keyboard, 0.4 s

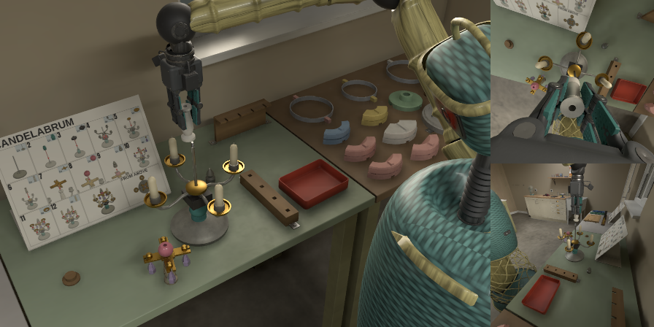R -149 701 1102, 0 100 0, 84 0 55, 25. Camera 1062, -1 61 79, 100 1 0

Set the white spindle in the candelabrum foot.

> d7 f8 w5 x4
